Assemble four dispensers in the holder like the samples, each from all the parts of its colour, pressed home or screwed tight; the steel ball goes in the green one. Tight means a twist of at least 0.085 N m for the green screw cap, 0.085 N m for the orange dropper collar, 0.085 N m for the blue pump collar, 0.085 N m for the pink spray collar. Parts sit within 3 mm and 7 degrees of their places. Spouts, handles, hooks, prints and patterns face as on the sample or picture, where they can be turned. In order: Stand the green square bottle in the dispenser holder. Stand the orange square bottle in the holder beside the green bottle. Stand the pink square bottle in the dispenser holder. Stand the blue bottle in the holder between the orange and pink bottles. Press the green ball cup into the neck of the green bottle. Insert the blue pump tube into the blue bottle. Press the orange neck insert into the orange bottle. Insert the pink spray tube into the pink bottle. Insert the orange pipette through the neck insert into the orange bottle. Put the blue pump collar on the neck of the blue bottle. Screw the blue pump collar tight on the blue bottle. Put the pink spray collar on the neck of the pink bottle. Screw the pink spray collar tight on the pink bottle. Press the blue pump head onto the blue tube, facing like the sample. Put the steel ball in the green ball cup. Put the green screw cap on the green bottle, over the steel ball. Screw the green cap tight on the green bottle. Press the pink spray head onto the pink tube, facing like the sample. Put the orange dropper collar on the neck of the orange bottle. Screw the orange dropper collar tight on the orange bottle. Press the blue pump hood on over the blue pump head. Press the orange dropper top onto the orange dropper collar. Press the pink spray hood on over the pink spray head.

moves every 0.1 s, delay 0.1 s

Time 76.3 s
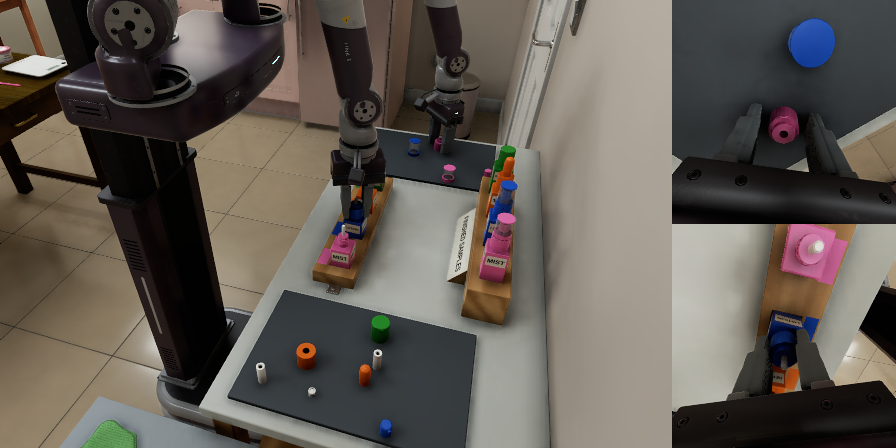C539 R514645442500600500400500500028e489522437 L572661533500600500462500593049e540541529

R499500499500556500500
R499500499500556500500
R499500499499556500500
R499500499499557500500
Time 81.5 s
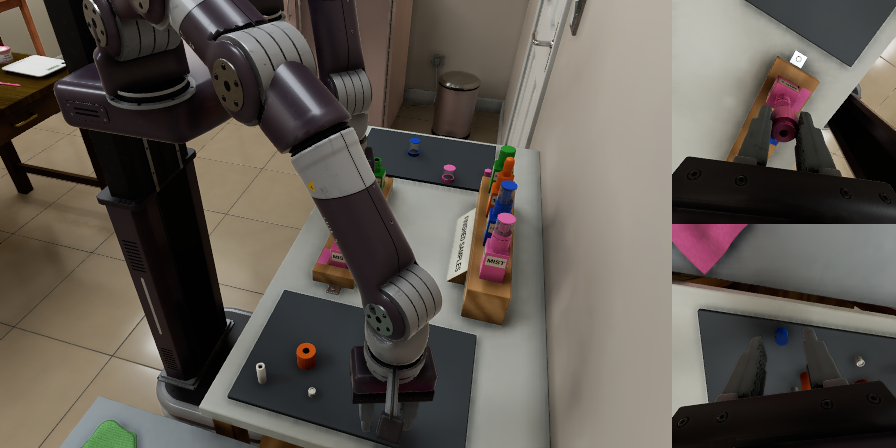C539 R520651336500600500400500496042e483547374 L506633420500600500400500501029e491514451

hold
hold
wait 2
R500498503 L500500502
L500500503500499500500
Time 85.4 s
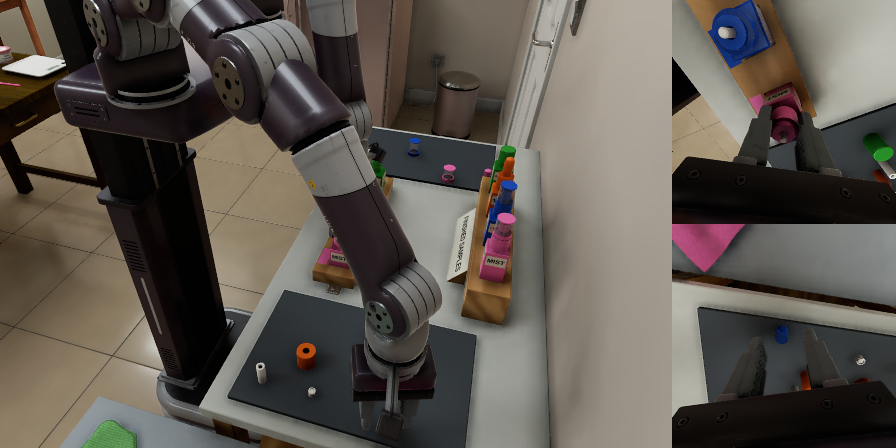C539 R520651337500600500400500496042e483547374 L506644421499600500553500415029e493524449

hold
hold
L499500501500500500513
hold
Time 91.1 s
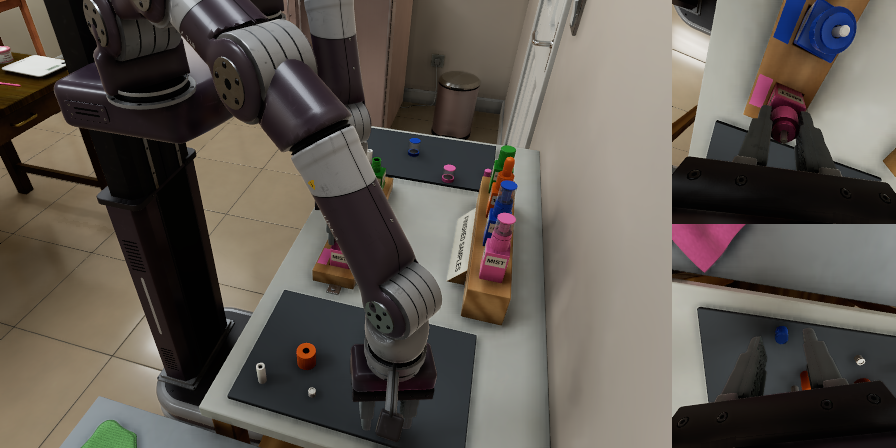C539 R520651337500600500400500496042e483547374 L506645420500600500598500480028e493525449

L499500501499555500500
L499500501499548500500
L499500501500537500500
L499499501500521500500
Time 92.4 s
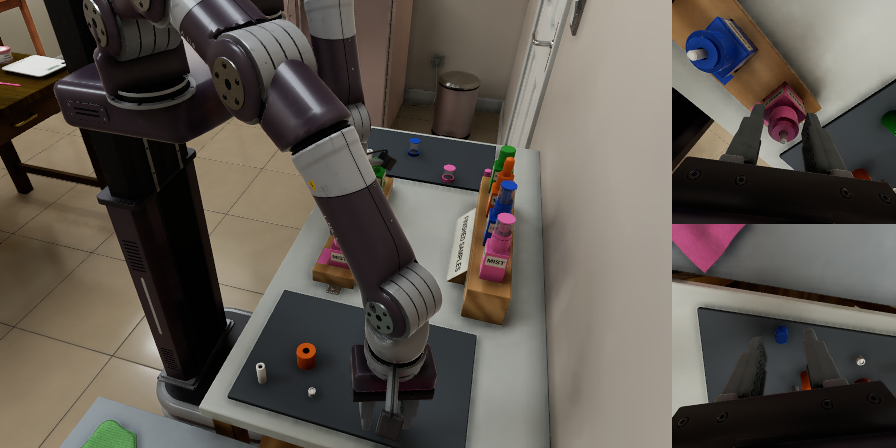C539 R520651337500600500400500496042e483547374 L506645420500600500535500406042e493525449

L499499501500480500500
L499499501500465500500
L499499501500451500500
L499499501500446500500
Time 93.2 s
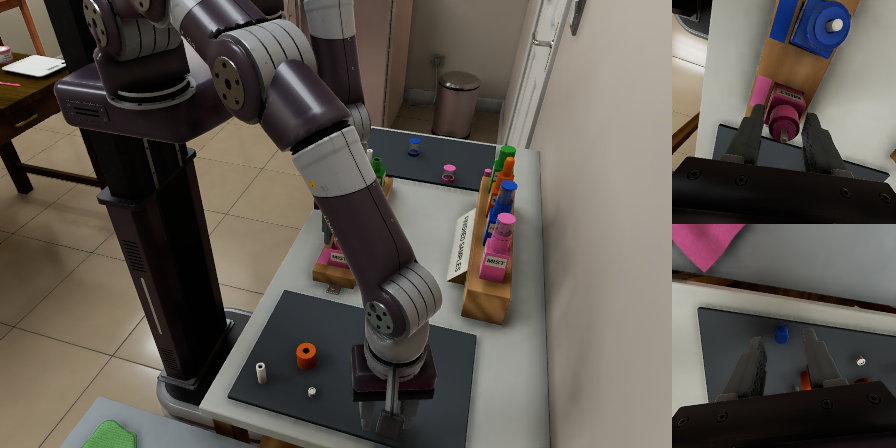C539 R520651337500600500400500496042e483547374 L506645420500600500600500495042e493525449

L499499501500444499500
L499499501500443499500
L499499501500444500500
L499499501500443500500
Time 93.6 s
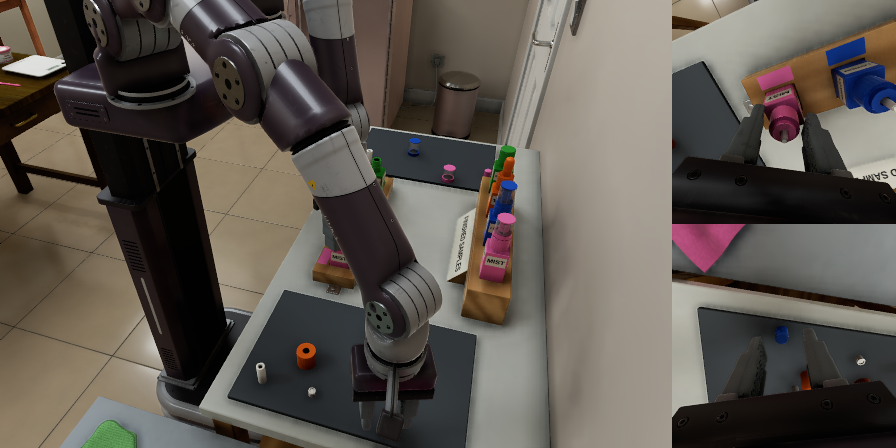C539 R520651337500600500400500496042e483547374 L506645420500600500568499573042e492525449

L500499501499443500500
L500499501499444500500
L499499502500443500500
L499499501500443500500
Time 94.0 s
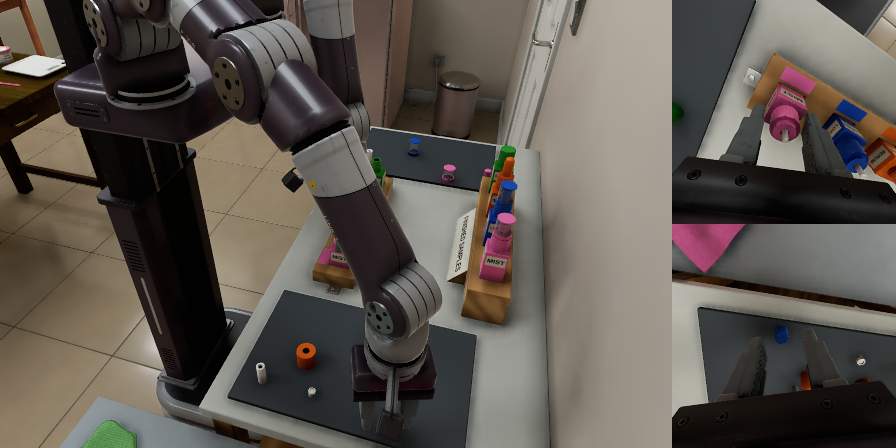C539 R520651337500600500400500496042e483547374 L506645420500600500488500599042e492525450

L499499501500444500500
L499499501500444500500
L500499501500445500500
L500499502500452500500
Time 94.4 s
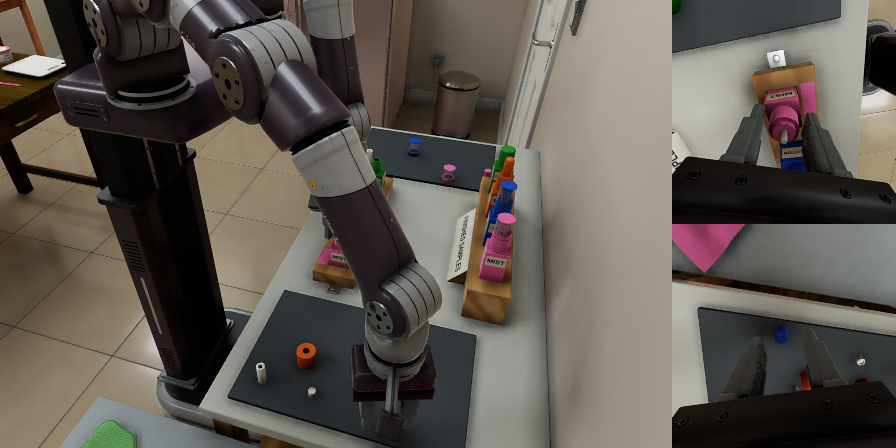C539 R520651337500600500400500496042e483547374 L506645420500600500416500555042e492526450

L499499502500462500500
L499499501500478499500
hold
hold
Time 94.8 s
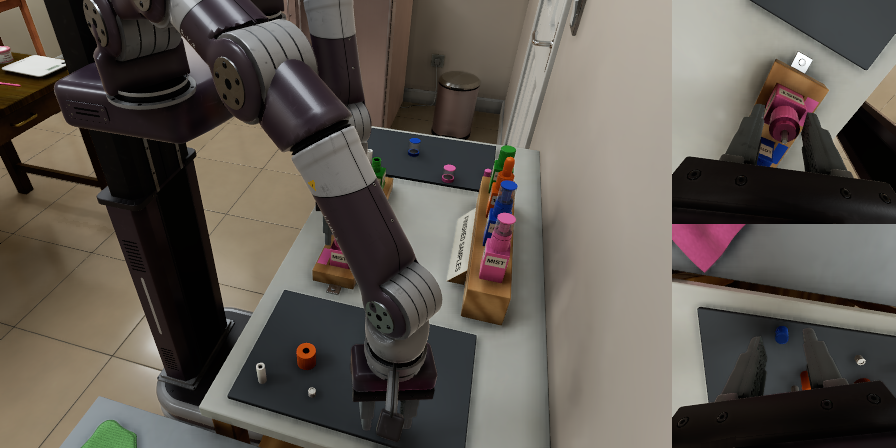C539 R520651337500600500400500496042e483547374 L506645420500600500400500501042e492525450

L499500502
R499499501500500500493 L499500502500500500480
R500502502
R501506503 L499499501499501500500
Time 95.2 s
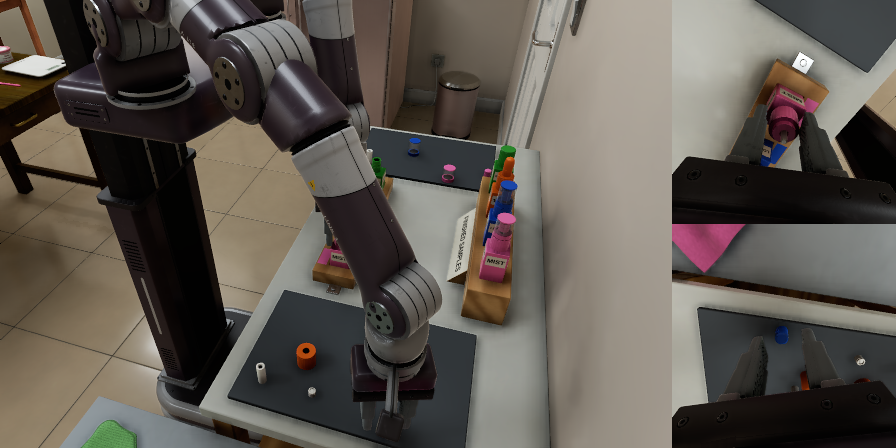C539 R520652337500600500400500496035e483547374 L506645420500600501400500500028e492526450

R502513504 L499499501499509500500
R501518503 L500499501500520500492
R500516502 L500499501500535500500
R499509501 L499499500500549500500
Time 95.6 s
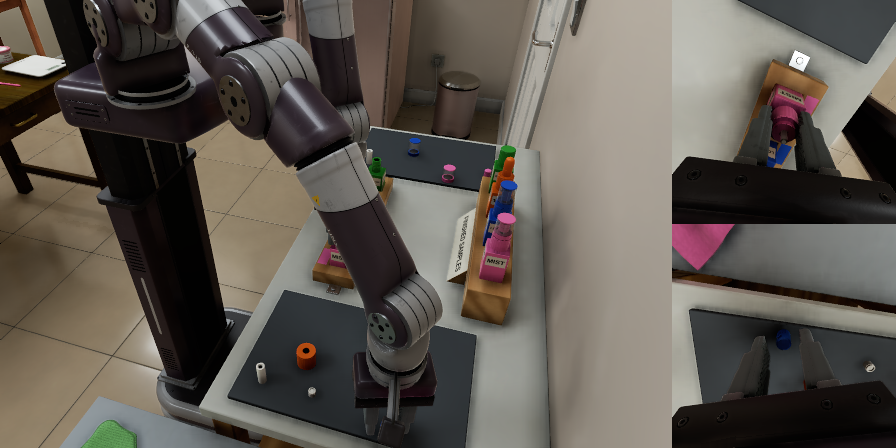C539 R521657338500600500400500496035e484553374 L506645421500600500401500515028e492526450

R499504501 L499499500500555500500
L499499501499555500500
L499499501499556501500
L500499501500556500500
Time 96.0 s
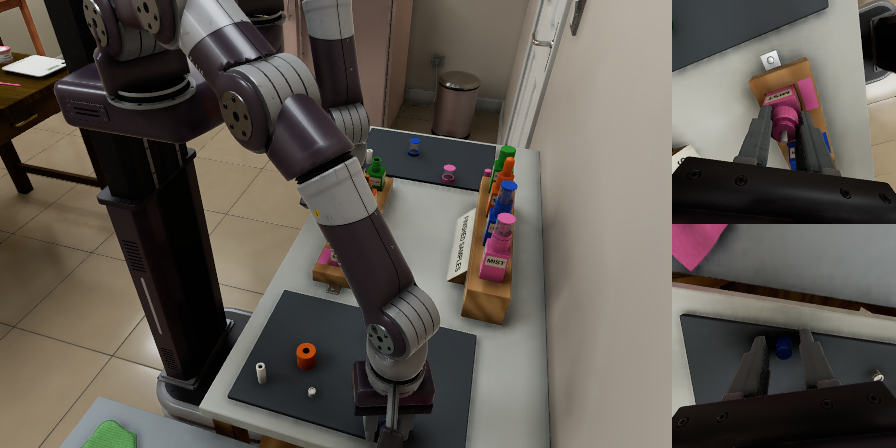C539 R521660338500600500400500496035e484556374 L506645420500600500442500582028e492526450

L500499501500557500500
L499499501500556500500
L499500501500556500500
L499500501500557500500
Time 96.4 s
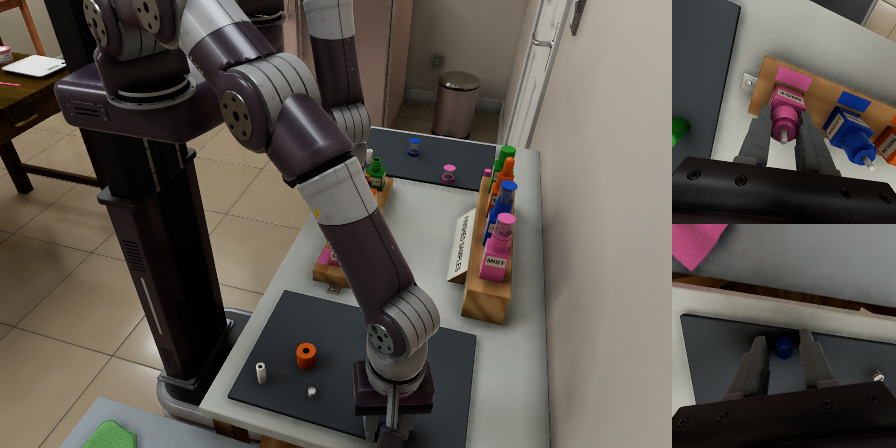C539 R521660338500600500400500496035e484556374 L506645421500600500524500597028e492526450

L499500501500557500500
L499500501500556500500
L499500501500557500500
L500500501500557500500
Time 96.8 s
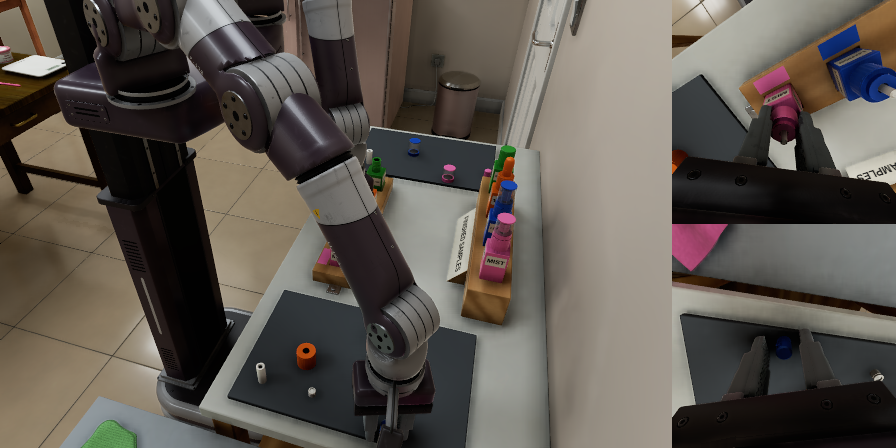C539 R521660338500600500400500496035e484556374 L506645421500600500590500544028e492526450

L500500501500556500500
L499500501499557500500
L499500500499556500500
L499500500500556500500
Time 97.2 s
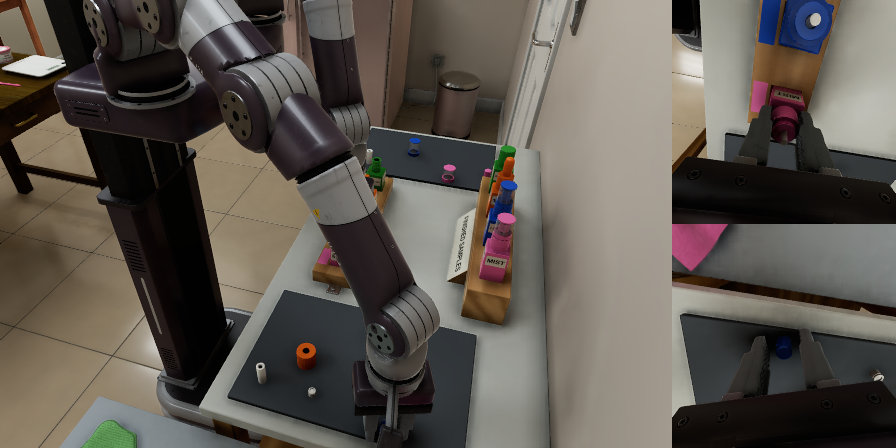C539 R521660338500600500400500496035e484556374 L506646421500600500592500460028e492526450

L499500500500548500500
L499500501499538500500
L500500501499524500500
L500500501500509500500
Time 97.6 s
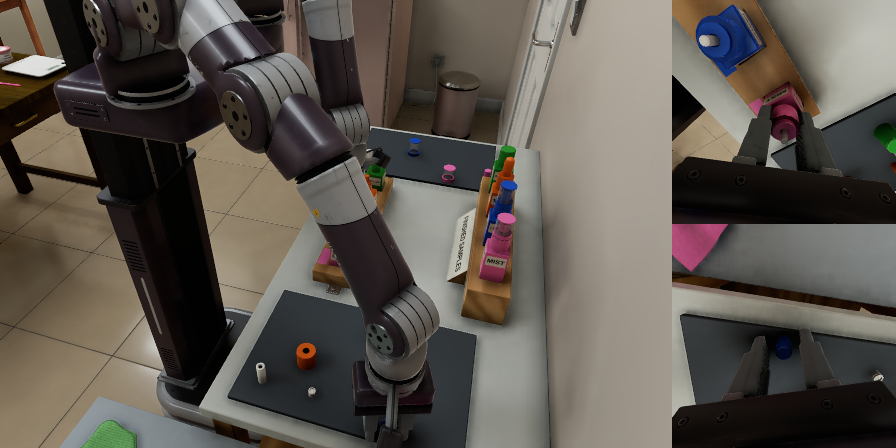C539 R521660338500600500400500496035e484556374 L506646420500600500542500409029e492526450

hold
hold
R499498501500500500473 L500499501500501500513
hold
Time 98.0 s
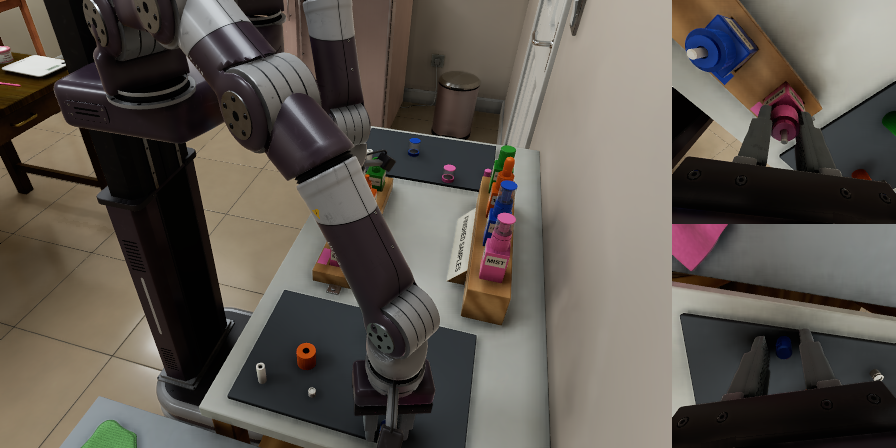C539 R521660338500600500400500496035e484556374 L506646421500600500536500407029e492526450

hold
R500499502
hold
L499493501
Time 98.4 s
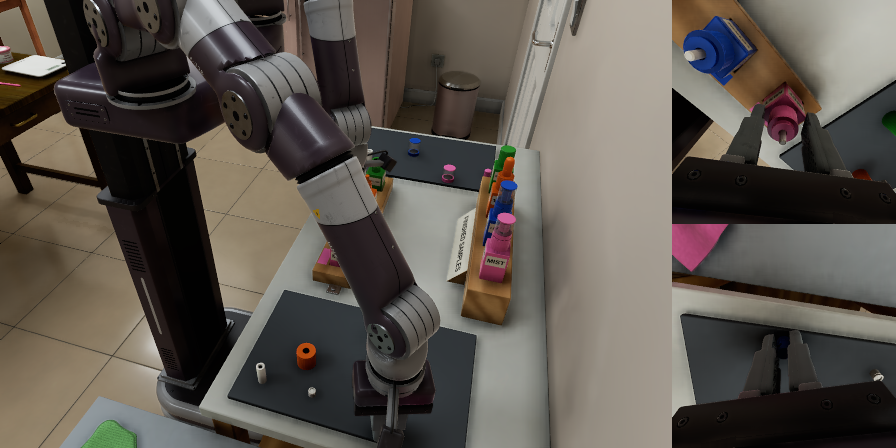C539 R521660338500600500400500496015e484555374 L506646420500600500535500406042e492526450

R499498501 L499485501
R499493502500501500500 L499476501
R499485505499502500500 L500469502
R498473514499508500500 L502471515500496500500
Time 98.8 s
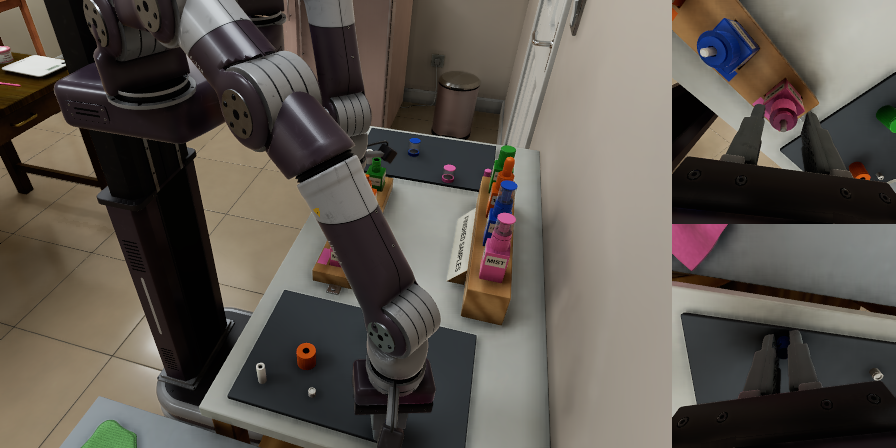C539 R521659338500600500400500497015e484554374 L506640420500600500535500406042e492521452

R497463525500516500500 L504478532500491500500
R496466539501524500500 L507489547500486500500
R495476552501532501500 L509499556500483500500
R494484558501537501500 L510503559501482500500
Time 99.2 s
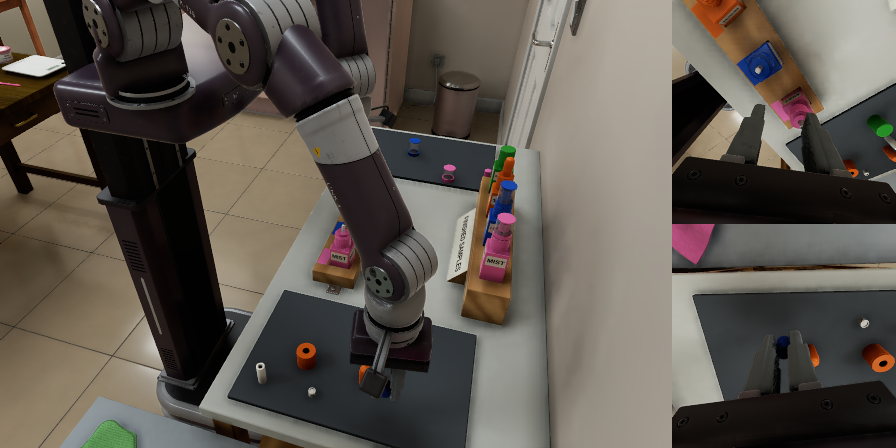C539 R520647348501600499402501520015e484537380 L508630432500600499547499411042e493510459

R494487559501538500500 L509504559501482500500
R494488559501538500500 L509504560501482500500
R494488559501538501500 L509504560501483500500
R494488560501539501500 L509505561501482500500
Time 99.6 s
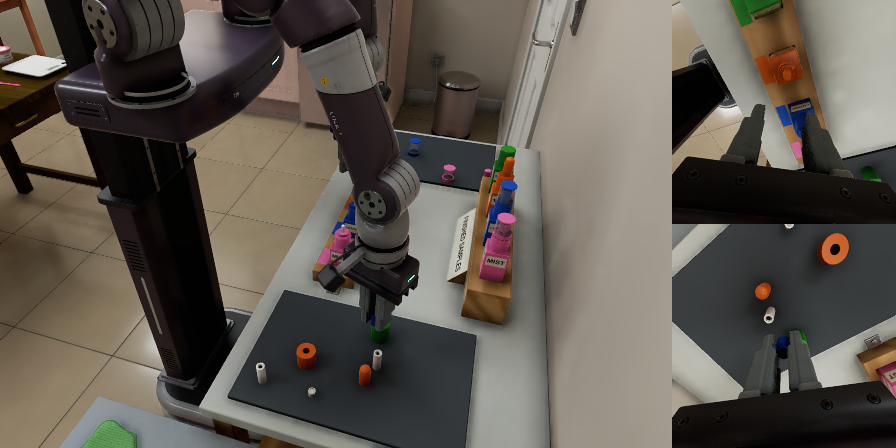C539 R518640373501600499428501570015e485524394 L513632458500600499569500427042e502506471

R494488560501539500500 L509507561500482500500
R494488560501539500500 L509509560500482500500
R494488560501538501500 L509512559500482500500
R495488559501538500500 L510516558501483499500
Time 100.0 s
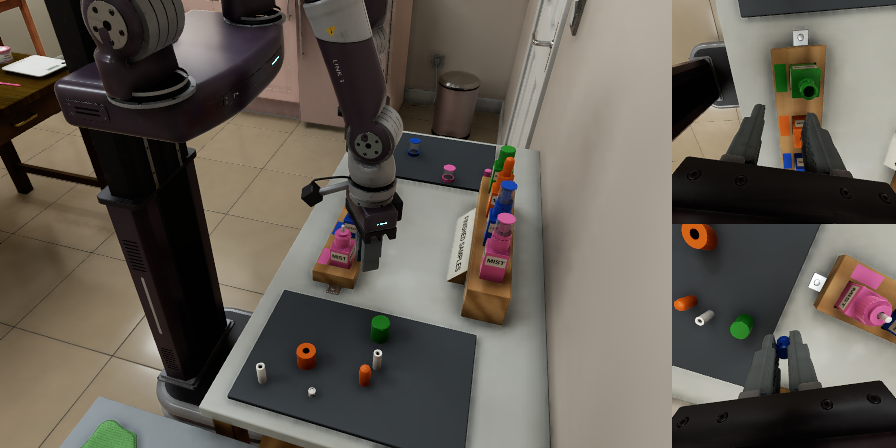C539 R516635399500600499480501598015e485516410 L517635484499600499586500449042e514507486

R494488559501539500500 L509520557501483499500
R494489558501538500500 L508524555501483500500
R495491557501537500500e490496534 L508526553501484500500e527528552
R496496548501532500500e492501528 L507524546501486499500e521526546
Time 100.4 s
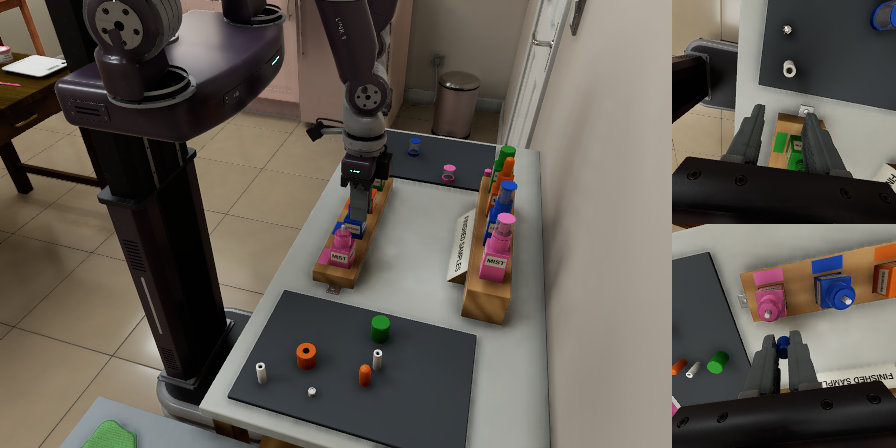C539 R514630425500600499537501593015e484510426 L522643508499600499596500473042e525516509

R496503536501524500500e500504521 L505521537501488499500
R497507521501514500500 L503514523501492499500
R498507508501506500500 L502507511
L501503504
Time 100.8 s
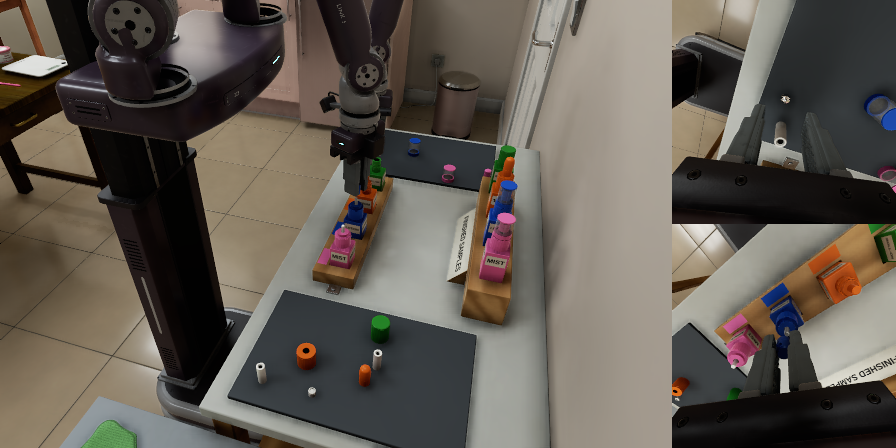C539 R513631442499600499568501574015e482511436 L525652525500600499599500490042e531525526

R499501499 L499500501501499500500
R499500499
L499500500
hold
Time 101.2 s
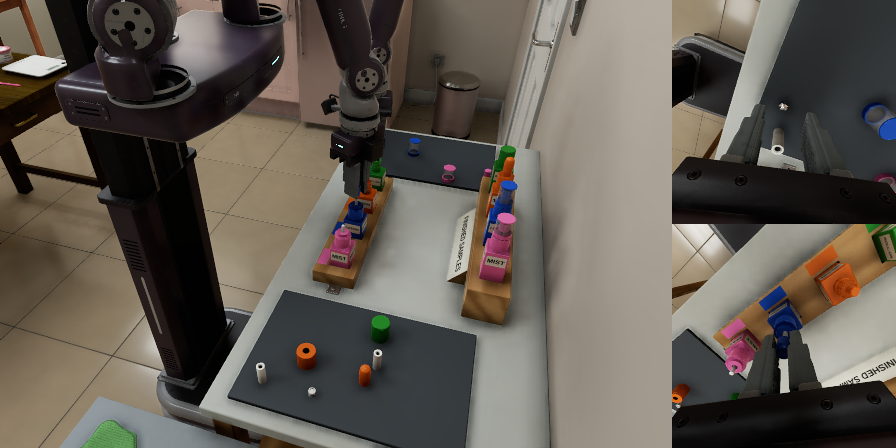C539 R513632442499600500569501572015e483512436 L525653526500600500600500491042e531526527

hold
L499499498
R499500498
L499499498
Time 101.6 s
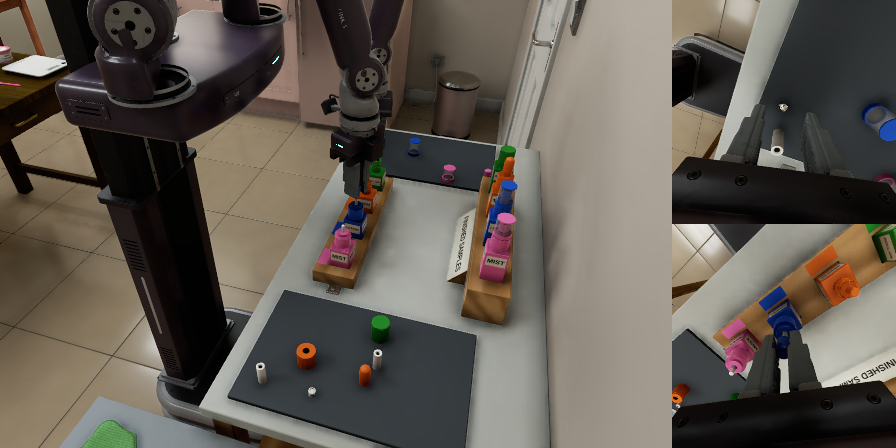C539 R513632442499600500569501572015e483512436 L525653526500600500600500491042e531526527

hold
hold
R499503500 L498507502500500500488
R499508500500501500500 L497515504
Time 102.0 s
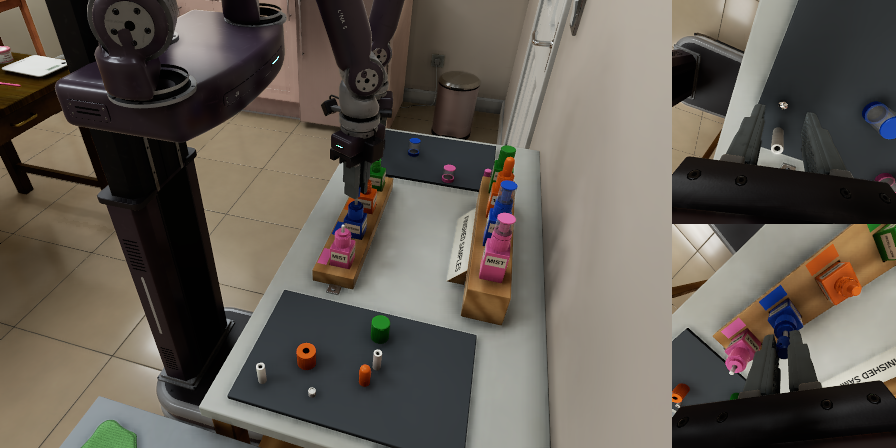C539 R513633442499600500569501572015e483512436 L525653525500600500600500491042e531526526

R500510500 L498517503
R500510500 L498514501
R498511499 L498508500
R499512499
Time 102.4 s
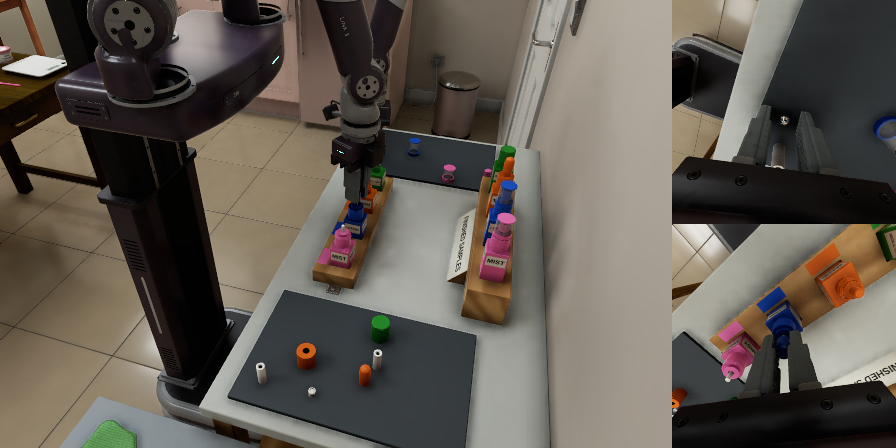C539 R513636442499600499570501572015e485515436 L525660527499600499600501491030e533533528

R499510499
hold
R499504499
R498499499
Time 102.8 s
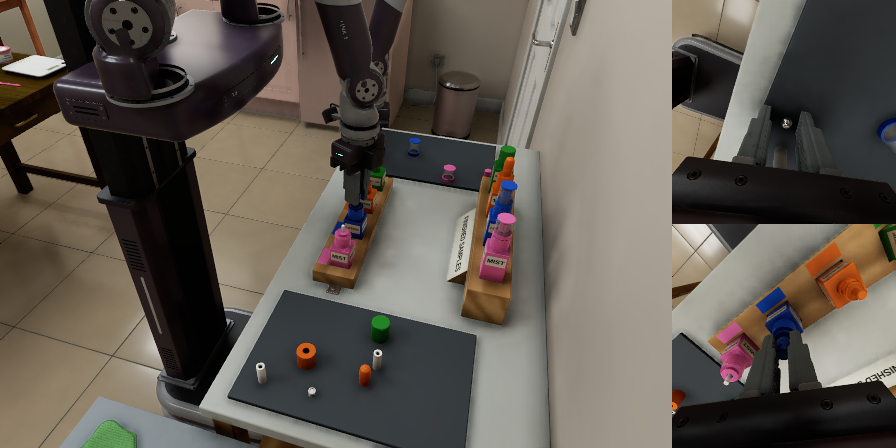C539 R513637442500600499569501572015e485516436 L524661527500600500600500491030e533534528

R498496499
R499493499
hold
R498497499
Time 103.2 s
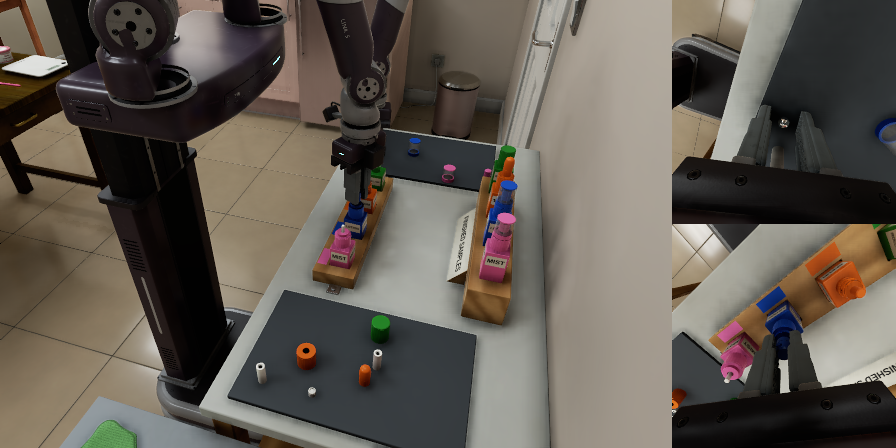C539 R514636442499600500570501572015e484515436 L525661527500600500600500491030e533534528

hold
hold
R499503500
R499506500
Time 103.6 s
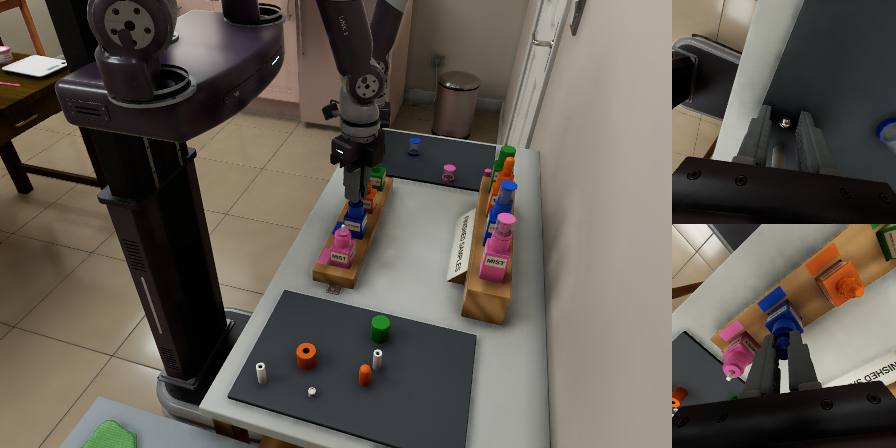C539 R513635442499600500570501572015e484514436 L525661527500600500600500491030e533534528

R499504499
hold
hold
R498500499500500500534 L499499499500500500479
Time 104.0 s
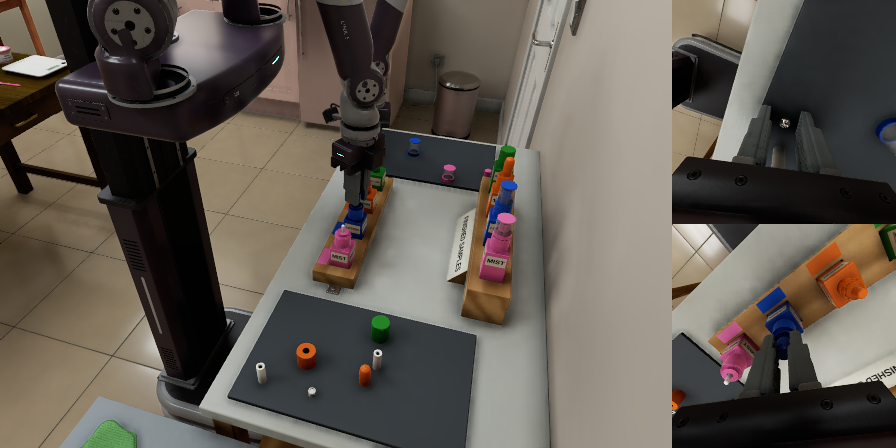C539 R514637442499600500570501572015e485516436 L525661527500600500600500491030e533534528

hold
hold
hold
R499498500
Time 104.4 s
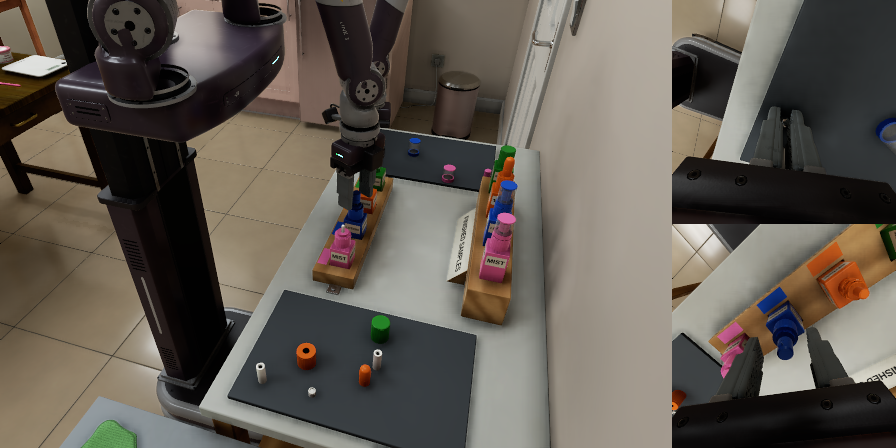C539 R513637442499600500570501572049e485516436 L525661527499600500600500491011e533534528

R499491500
R499483498501499499500
R500476492501495500500
R501475483500488500500 L499497499
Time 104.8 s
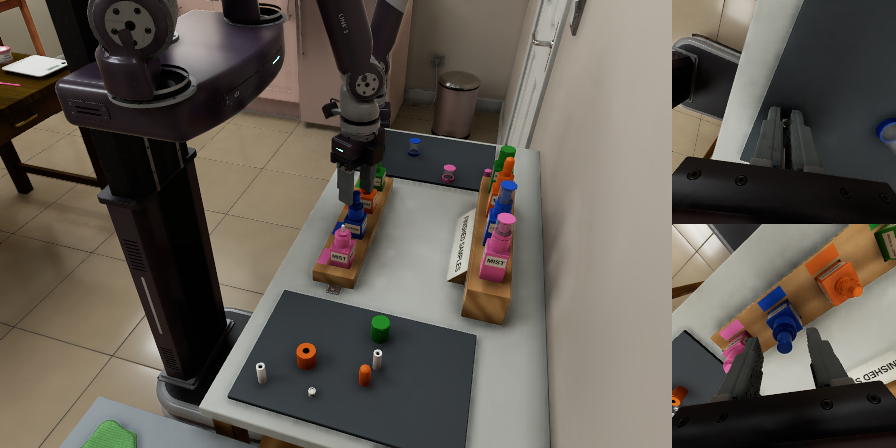C539 R513633442500600500569500572049e483513436 L525661527499600500600500491011e533534528

R504490466500474500500 L499490497500499499500
R506507450500461500500 L499481493500497499500
R507517443500457500500 L500469482501491500500
R507521441499456500500 L501460469501483500500
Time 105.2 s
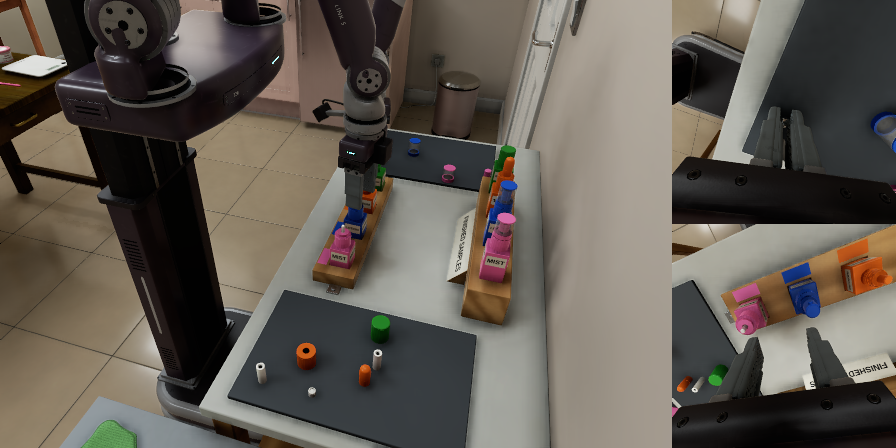C539 R515629428500600501538499593049e483510427 L525657526500600499600500493011e532530527

R507522441499455500500 L500462455500475500500
R506522443499456499500 L500469445499470500500
R506522444499457499500 L501474441499468501500
R506521446499458499500 L501478442499468501500
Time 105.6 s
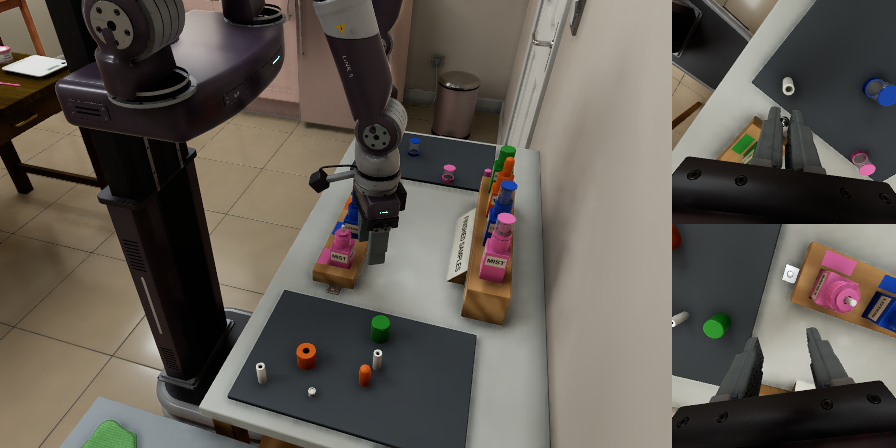C539 R519638402500600501471499596049e488519411 L525641507501600501596499528011e526514507

R506518453499464500500 L501486449499471500500e484488460
R504513464499472499500 L500494460499478500500e490497470
R502508479499482499500 L501501478499487501500e496503484
R501504490498491500500 L502505492e500506494
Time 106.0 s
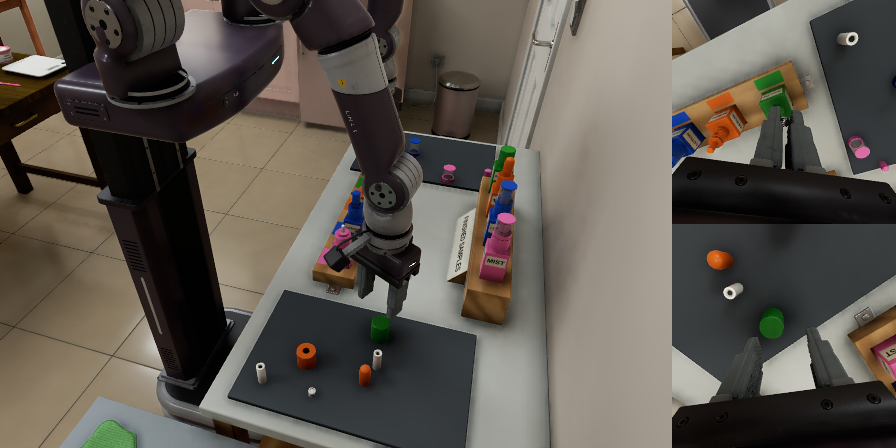C539 R521647382500600501426499567049e489529398 L525635485501600501576499564011e519508488

R500500497 L502504499499499500500e501505499
R500499500 Le502502500
R499499500500500499500
Le502500500
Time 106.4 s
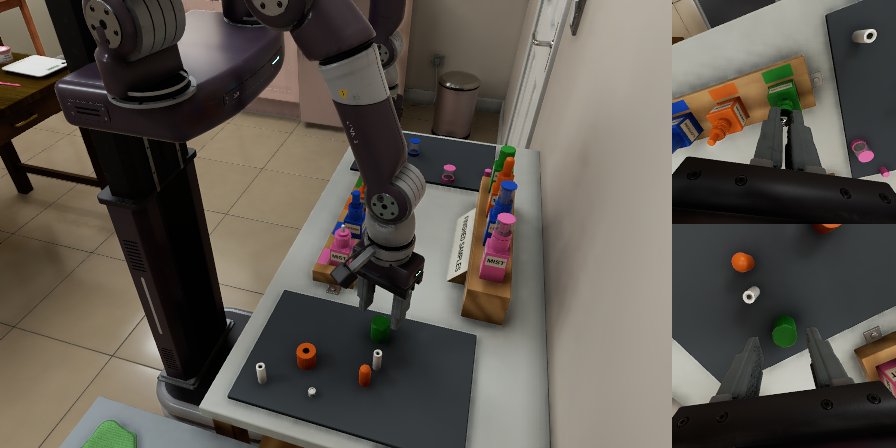C539 R522648379500600499421500561049e489530396 L525637483500600500573500568011e519510486

Le503500499
Le504500498
Le504500498
R500499502 Le504500499
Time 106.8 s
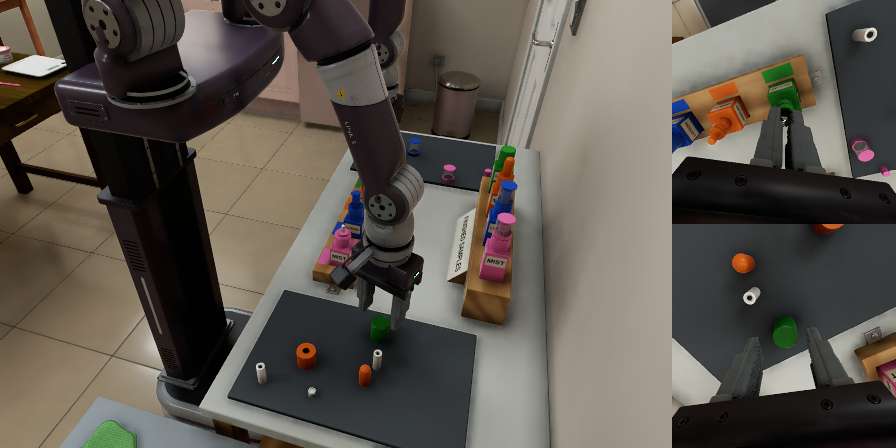C539 R522648379500600500421500561049e489530396 L526637483500600500573500568011e518510487

R500499503 L499499502
Le504500499
Le505500498
Le505500498
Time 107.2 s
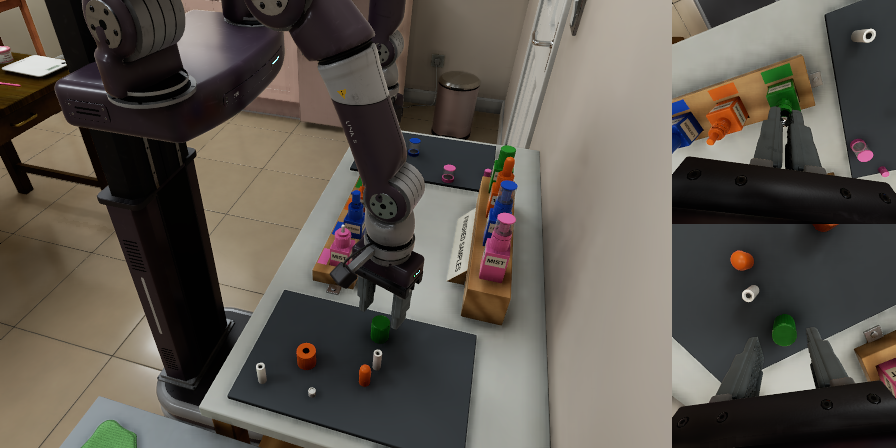C539 R522648379500600500421500561049e489530396 L526637483500600500573500568011e518510487

Le505500498
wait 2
R499505501 L499503501
R499511501 L499505502
R499517501 L499505501
R500521500 L499504501
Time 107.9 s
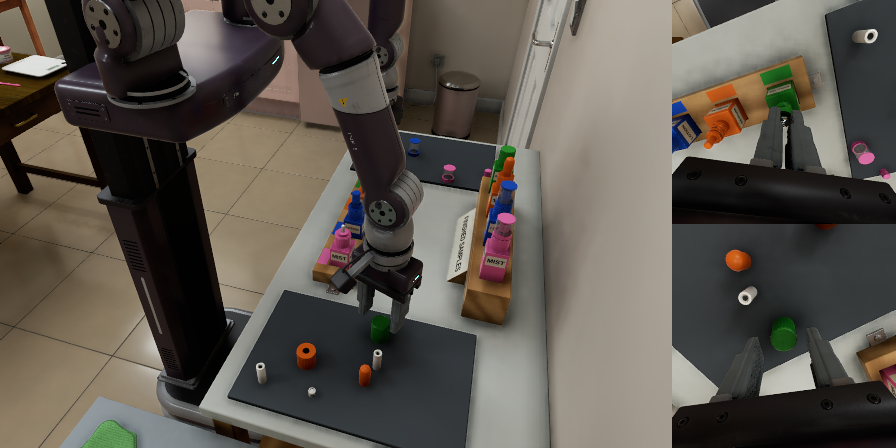C539 R522651379500600500421500561049e490533396 L526638484500600500573500568011e518511487

R500517500 L499502501
R499509501
R499504501
hold
